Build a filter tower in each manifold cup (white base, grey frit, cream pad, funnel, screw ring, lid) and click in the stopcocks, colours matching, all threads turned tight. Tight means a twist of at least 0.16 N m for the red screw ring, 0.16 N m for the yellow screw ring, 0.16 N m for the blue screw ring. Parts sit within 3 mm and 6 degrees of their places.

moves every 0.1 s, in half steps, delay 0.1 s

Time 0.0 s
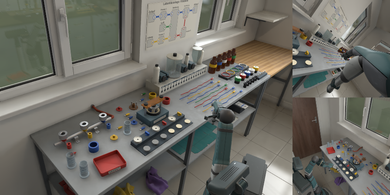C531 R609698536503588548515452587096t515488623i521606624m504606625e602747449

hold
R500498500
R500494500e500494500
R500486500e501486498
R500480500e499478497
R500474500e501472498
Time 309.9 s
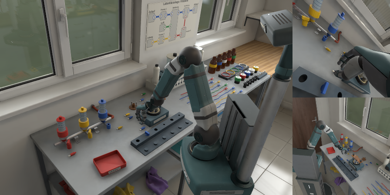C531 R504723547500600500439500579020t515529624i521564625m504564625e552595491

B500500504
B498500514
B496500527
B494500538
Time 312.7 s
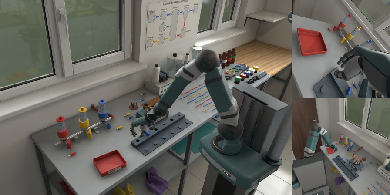C531 R504723516500600500410500543020t515529624i521564625m504564625e572595488

R499500497 B462504427
B468503438
B475503453
R498500499 B484502469
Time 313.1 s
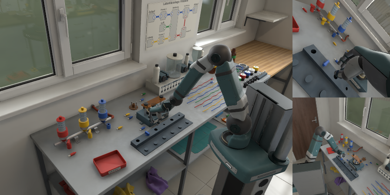C531 R528723546500600500420500560020t515529624i521564625m504564625e589595504

R496500498
R497500497
hold
hold
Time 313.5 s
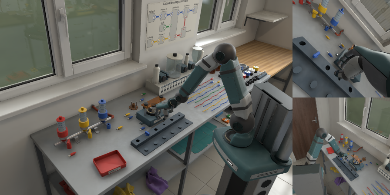C531 R535723552500600500424500564020t515529624i521564625m504564625e594595508

hold
hold
hold
R488502492503492499500t501488500i500512500m500513500 B500500500
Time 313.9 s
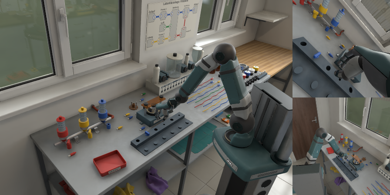C531 R535723552500600500423500564020t515529624i521564625m504564625e594595508

R477506483508482497500t501486500i500514500m500515500
R472508478512476497500
R476506480515472496500t500495500
R478504481518470495500
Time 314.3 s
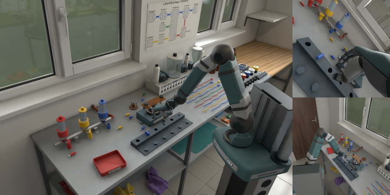C531 R531724550501600505417498556045t515517624i521577625m504577625e592596507

R479506484520470496500
R481506484520470496500
R483506484520470494500
R483504484520470494500
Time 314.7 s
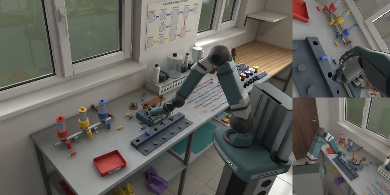C531 R527725547502598519407495536048t515515624i521578625m504579625e589597506

R483504484520472496500
R483506484520472496500
R483506484520472494500
R483506484522472495500
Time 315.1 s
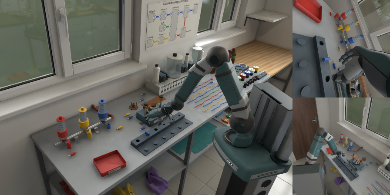C531 R524726544500594534401495515048t515515624i521578625m504579625e586598505

R482506483521472497500
R479508479521472497500
R477512478520474496500
R476522480515478496500
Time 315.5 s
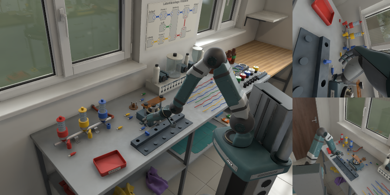C531 R520727541495588548400498494048t515515624i521578625m504579625e583599504

R479530484510484498500
R485526489504492500500
R494514495
R499506497
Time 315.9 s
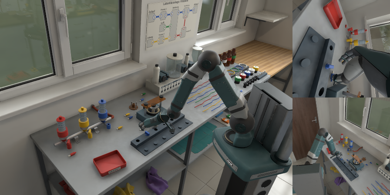C531 R516732538490584554402500482048t515515624i521578625m504579625e577603505

hold
hold
hold
R499512502
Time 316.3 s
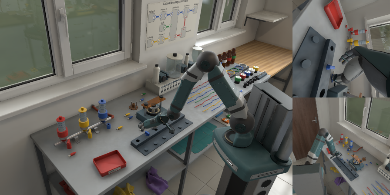C531 R515733538490584554402500482048t515515624i521578625m504579625e576604505

R498526504
R498538504
R500540500
R500528500
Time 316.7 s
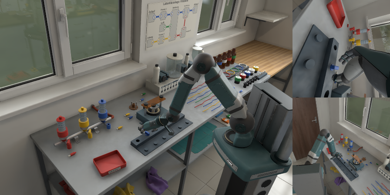C531 R515739539490584554402500482048t515515624i521578625m504579625e573607507

R498514499
hold
hold
hold
Rt500512500i500488500m500488500
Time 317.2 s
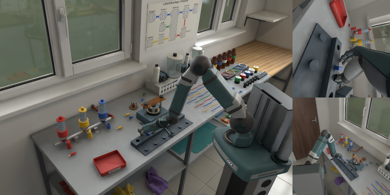C531 R515741539490584554402500482048t515515624i521578625m504579625e570611508

hold
Rt500511500i500489500m500489500
R500500500498502499500t500502500i500498500m500499500
R499500502490508498500t500501500i500498500m500497500
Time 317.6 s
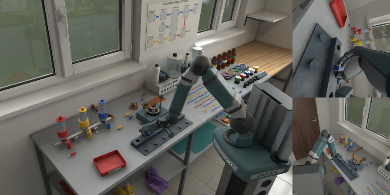C531 R515741539490584554402500482024t515527624i521566626m504566625e570610508

R497500503483516499500i500497500m500498500
R497498503478520499500t500505499i500495499m501497499
R498498504478520499500t501510498i499493498m501496499
R498498504486514498500i499494498m500496499
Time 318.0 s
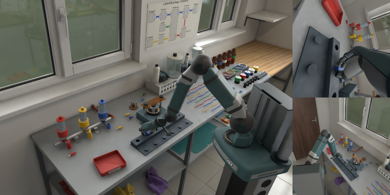C531 R515741539497590544400500493019t515530624i521562625m504564625e571610508

Rt500506498
R500500500i500497500m500498500
Rt499500500i500498500m500499500
Rt500501500i500497499
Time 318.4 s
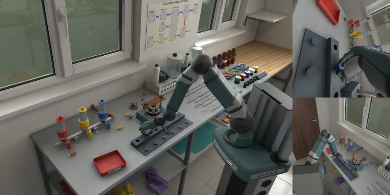C531 R515741539499592540400500498010t516535622i520559624m504561625e571609508

Rt501513496i500490496m500495498
Rt503526489i500483493m500491496
Rt504530485i499481491m501490495
Rt504530486i498479491m501489496
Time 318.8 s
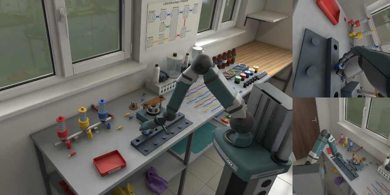C531 R515741539499592540400500497007t516537622i522557624m504560624e571609508

Ri499478490
hold
Rt502529485m500490495
R501498498
